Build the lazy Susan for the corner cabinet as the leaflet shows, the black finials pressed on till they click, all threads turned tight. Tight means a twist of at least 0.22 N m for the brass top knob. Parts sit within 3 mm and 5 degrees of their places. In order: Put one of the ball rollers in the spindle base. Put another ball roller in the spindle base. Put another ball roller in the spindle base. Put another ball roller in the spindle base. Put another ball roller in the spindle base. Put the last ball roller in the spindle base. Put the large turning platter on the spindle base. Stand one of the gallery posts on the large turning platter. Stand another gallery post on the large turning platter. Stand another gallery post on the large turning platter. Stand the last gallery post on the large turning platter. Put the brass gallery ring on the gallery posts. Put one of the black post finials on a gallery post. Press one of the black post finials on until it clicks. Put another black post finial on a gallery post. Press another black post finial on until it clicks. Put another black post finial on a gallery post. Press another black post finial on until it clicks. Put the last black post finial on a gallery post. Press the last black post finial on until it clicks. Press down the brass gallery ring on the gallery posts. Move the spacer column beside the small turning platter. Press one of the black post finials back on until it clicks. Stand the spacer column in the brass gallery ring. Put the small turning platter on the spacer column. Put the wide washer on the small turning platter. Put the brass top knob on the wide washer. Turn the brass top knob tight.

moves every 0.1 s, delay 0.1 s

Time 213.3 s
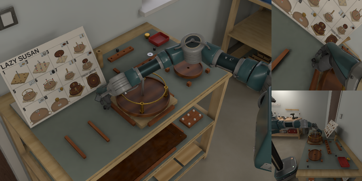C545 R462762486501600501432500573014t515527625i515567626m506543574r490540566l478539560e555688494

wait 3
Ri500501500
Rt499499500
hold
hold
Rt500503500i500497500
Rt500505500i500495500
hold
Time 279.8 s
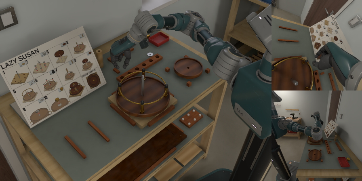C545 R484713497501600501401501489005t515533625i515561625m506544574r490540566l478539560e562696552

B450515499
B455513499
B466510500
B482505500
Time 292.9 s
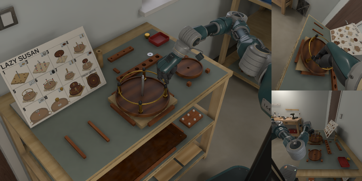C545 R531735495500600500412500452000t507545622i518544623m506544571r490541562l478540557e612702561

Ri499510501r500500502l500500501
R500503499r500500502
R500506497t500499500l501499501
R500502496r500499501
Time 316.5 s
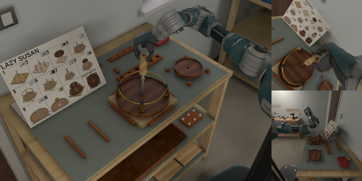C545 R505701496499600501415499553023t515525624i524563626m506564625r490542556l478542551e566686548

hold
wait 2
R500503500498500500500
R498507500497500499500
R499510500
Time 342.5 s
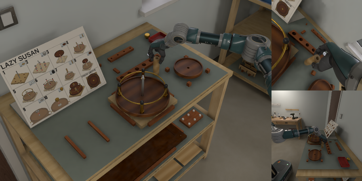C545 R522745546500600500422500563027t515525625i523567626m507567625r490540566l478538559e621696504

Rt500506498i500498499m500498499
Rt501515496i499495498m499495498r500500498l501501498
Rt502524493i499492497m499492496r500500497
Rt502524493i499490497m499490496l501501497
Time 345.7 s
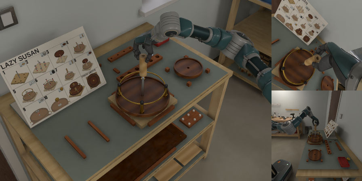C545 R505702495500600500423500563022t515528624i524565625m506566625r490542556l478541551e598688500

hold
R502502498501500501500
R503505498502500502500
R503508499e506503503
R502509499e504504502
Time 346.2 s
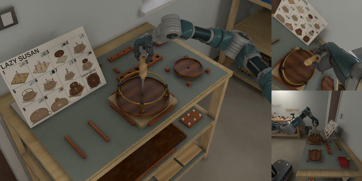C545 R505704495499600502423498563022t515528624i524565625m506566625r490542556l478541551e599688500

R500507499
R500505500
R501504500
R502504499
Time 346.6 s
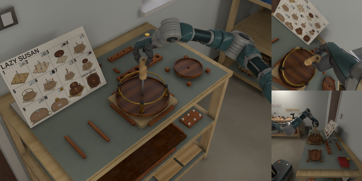C545 R505707495499600502423498563022t515528624i524565625m506566625r490542556l478541551e600689500

R502504499
R502504499
hold
hold
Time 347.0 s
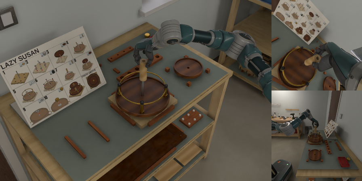C545 R505709495499600502423498563022t515528624i524565625m506566625r490542556l478541551e601689501

hold
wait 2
R501511499
R501522499
R501528500
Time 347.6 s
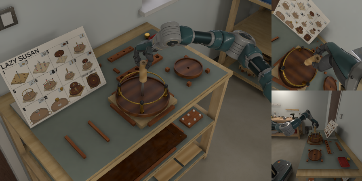C545 R505712495499600502423498563022t515528624i524565625m506566625r490542556l478541551e602689501

R501529500
R501529499501500500500
R501528499
R501527499e502502501
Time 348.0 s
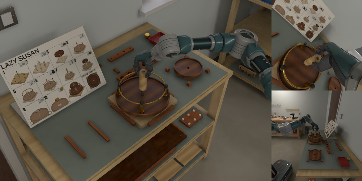C545 R505725495499600503423497563022t515528624i524565625m506566625r490542556l478541551e605688502

R501524499e502503501
R501517499e501502501
R501510500
R501504499
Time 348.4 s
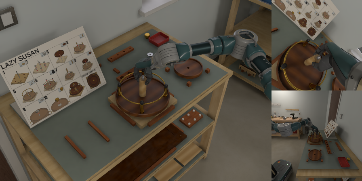C545 R505733495499600503423497563022t515528624i524565625m506566625r490542556l478541551e606689502

R502501499t503521493i498489496r500501500
hold
hold
hold
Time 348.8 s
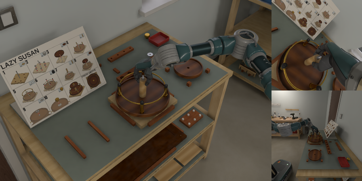C545 R505734495499600503423497563022t516528624i524565625m506566625r490543556l478542551e606689502

Rt501511497i499494499m500494498
Rt499500500i500499500m500499500
Rt500499500i500501500m500501500
Rt500499500i500502500m500502500
Rt500498500i500502500m500502500
R501500499t500498500i500503500m500503500
Rt500492500i500507500m500507500r500498503l500499503
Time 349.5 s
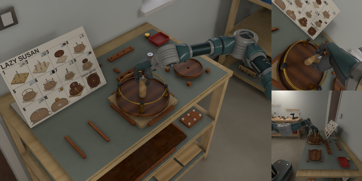C545 R505735495499600503423497563027t515526624i524568625m506569625r490543556l478541551e606689502

Rt500493500i500507500m500506500r500497504
Rr500498506l501498506
Rr500500504
Rr500500503l500500503
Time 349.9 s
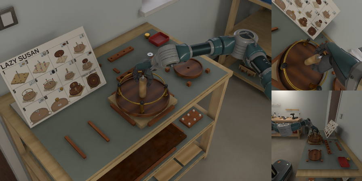C545 R506735495499600503423497563041t515519624i524575625m506575625r490540561l478540555e606689502

Ri499500500r500500502l500500502
R502493500r500500502
R503482502500501500500r500500502
R510481508498505500500r500500502l501500501
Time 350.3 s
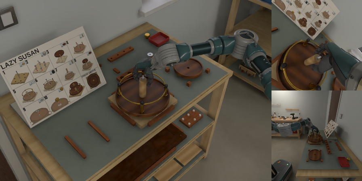C545 R506734495499600503423497563042t515518624i524575625m506575625r490540564l478539558e606689502

R520491519496512500500l501500501
R528502527496516499500e519503505
R531507530495517499500
R530508529495517500500
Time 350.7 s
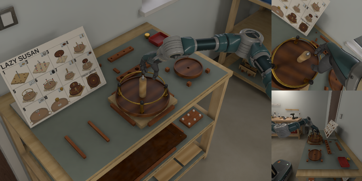C545 R514730504500600498435502576042t515518624i523575625m506575625r490540566l479539559e611689503

R530508529495518500500
R531508529495518499500e519502502
R531509529495518499500e518504501
R530509529495517499500e516503499
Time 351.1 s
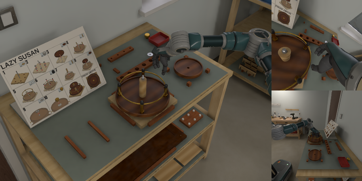C545 R526734516498599490457508590042t515518624i523575625m506575625r490540566l479539559e621689505

R530508529495517499500e515503500
R530508529495518499500e513502500
R530509529495518499500e514504499
R530508529496517500500e513504499
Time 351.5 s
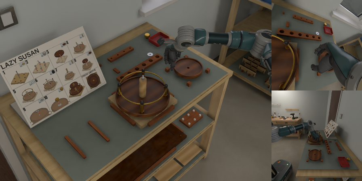C545 R539738529496598483481516597042t515518624i523575625m506575625r490540566l479539559e628690505

R530509529496517500500e512502499
R530509528495518499500e508503499
R530509528495518499500e506504499
R530508528495517499500e505504499
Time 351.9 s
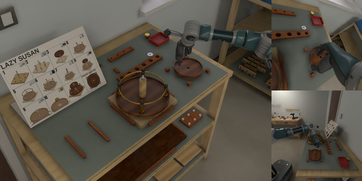C545 R551742542492597477507523597042t515518624i523575625m506575625r490540566l479539559e634692504

R531509529495517499500
R530509528495518499500
R530508528496518499500
R529508527496517500500e495505501
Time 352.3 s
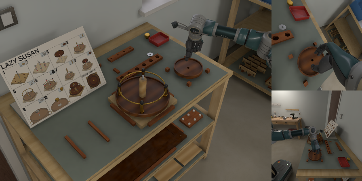C545 R563746555486595473532530590042t515518624i523575625m506575625r490540566l479539559e636693504

R529508527496516500500e493505501
R524509521496514499500e490504501
R516510514498510499500e490504501
R507508507499505500500
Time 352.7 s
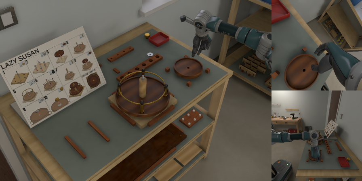C545 R574750565481594471550535579042t515518624i523575625m506575625r490540566l479539559e635694504

R503504502
hold
hold
hold
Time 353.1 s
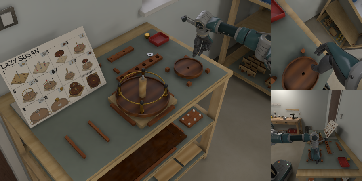C545 R575752567480593470552536577042t515518624i523575625m506575625r490540566l479539559e635695504

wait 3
R499499497
hold
R499499498
hold
hold
R499509498
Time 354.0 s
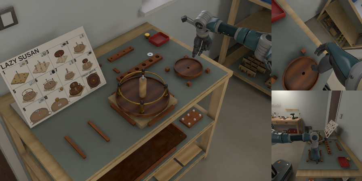C545 R575751567480593471552536577042t515518624i523575625m506575625r490540566l479539559e634695504

R499517498500500499500
R498520499
R498517499
R499510498
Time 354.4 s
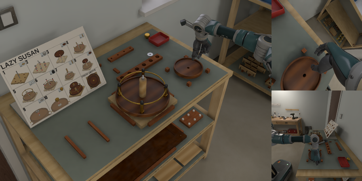C545 R575756567481594470553535577042t515518624i523575625m506575625r490540566l479539559e633696504

R500503498
hold
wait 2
Rt500505500i500496500m500495500
hold
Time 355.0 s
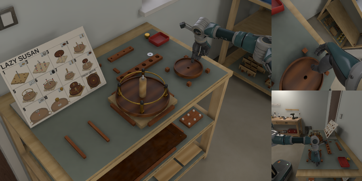C545 R574760567481594471553535577042t515518624i523575625m506575625r490540566l479539559e633697504

Ri500496500m500495500
Rt500504500i500496500m500495500
Rt500504500i500496500m500495500
Ri500496500m500495500
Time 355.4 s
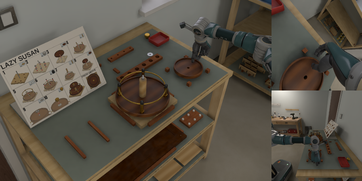C545 R574760567481594471553535577032t515523624i523570625m506569625r490540566l479539559e633697504

Rt500504500i500496500m500495500
Rt500504500i500496500m500495500
Rt500504500i500496500m500495500
Rt499504500i500496500m500495500
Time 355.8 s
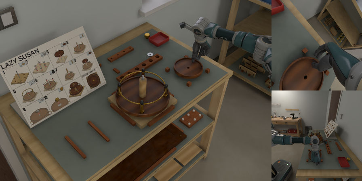C545 R574760567481594471553535577023t515527624i523566625m506564625r490540566l479539559e633697504

Rt499504500i500496500m500495500
Rt500504500i500496500m500495500
Rt500504500i500496500m500494500
Rt500505500i500496500m500494500
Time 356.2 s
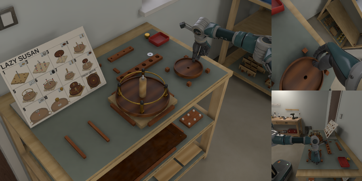C545 R574760567481594471553535577012t515532624i523561625m506558626r490540566l479539559e633697504

Rt500505500i500495500
Rt500500499i500495500m500500499
Ri500495500m500500499
Rt500502499i500498500m500498499
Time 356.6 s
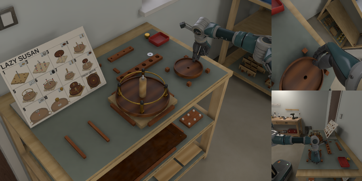C545 R574760567481594471553535577005t515535625i524555626m507554626r490540566l479539559e633697504

Rt501511498i499497499m499494498r500500499
Rt502519495i498494497m499491496r500500497l500500497
Rt502524491i498491495m499489494
Rm499488494r500500497
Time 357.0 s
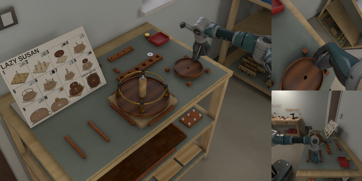C545 R574760567481594471553535577003t515536625i523554626m506553626r490540565l479539559e633697504

Rr500500497l501501498
Rl501501498
R500494498i498491497r500500497l501501498
R500484498r500501497l500500498e497499500
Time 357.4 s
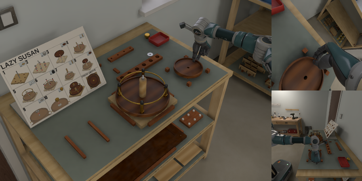C545 R574760567481594471553535577001t515537624i524553624m506553626r490540561l479540555e633697504

R500476498
R499472497r500501497l500500498
R495469493
R489465488500500501500
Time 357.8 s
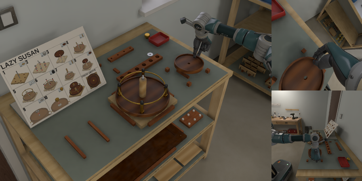C545 R574752567481594471553535578001t515537624i524553625m505553626r490541558l479540553e634695504

R483462483m500488493r500501499l500501499e491489502
R479460479e488491502
R476460477
R475461476
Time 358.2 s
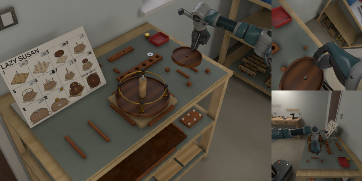C545 R569739562480594471553535578001t516537624i523553625m507553626r490542557l478541552e632689505

R474463475e481479500
R472466472e482469498
R470471470e479466497
R466478467t501522492i498493497m496487493r499501499e477469495
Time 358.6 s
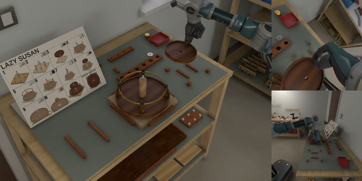C545 R557721551480594472553535578001t516536624i523552625m509553626r490542556l478541551e627680504

R464485466e475475494
R463492465e472485495
R463496465e471491495
R463500465e470497495
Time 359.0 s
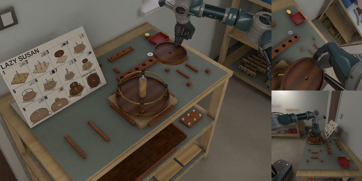C545 R543714537481594472553534578001t515537625i523553625m509553626r490543556l478541551e618669502

R463501465t502522491m496486492e469499494
R463501465e467502493
R465501466e467501492
R467501468e468502491
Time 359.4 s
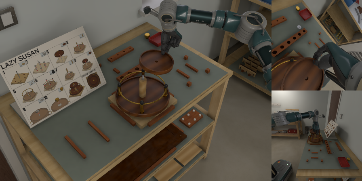C545 R529715524481594472553534578001t515536625i523552625m509553626r490543556l478541551e605667499

R474503475499500501500i499494498m496485492e473503492
R484507483e482506495
R493507492
R498502497i499492497m501489494
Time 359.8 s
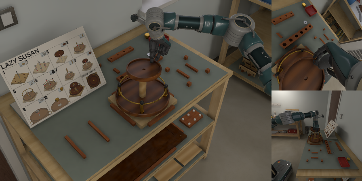C545 R516717511481594471553534578001t515537625i523554625m504551625r490543556l478541551e595668496

R501499499
hold
hold
hold
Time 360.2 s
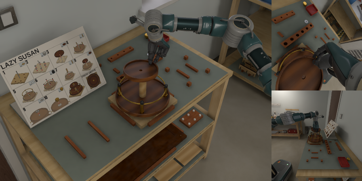C545 R515718510480594471553535577001t516536625i524554625m505551625r490543556l478541551e594669496

hold
hold
R503498500
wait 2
R502499499
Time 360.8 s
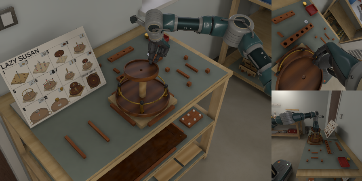C545 R515718511480594471553535577001t516536625i525554625m505551625r490543556l478541551e595668496

hold
Rt500522491i497491496
R503500499501500501500
R504501498503500501500
R504501497504500501500
R504501497504500500500
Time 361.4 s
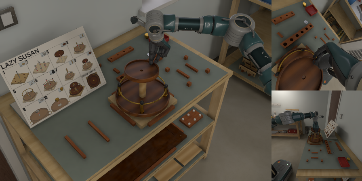C545 R516718511480594473553534578001t515536625i524554625m505551625r490543556l478541551e596668496

R504502498504500500500
R504502498504500500500
R504502497504500501500
R504504497503500501500
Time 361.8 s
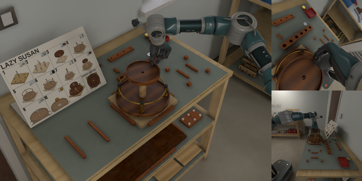C545 R517719510480596478552529580001t515536625i524554625m505551625r490543556l478541551e597666496

R503506498
R501507500
R501506500500500500500
R501503500
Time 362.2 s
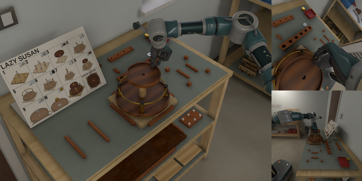C545 R518722510479596482552527581001t515536625i524553625m505551625r490543556l478541551e598665496

R501501499
R501501498
R502501498
R502501498
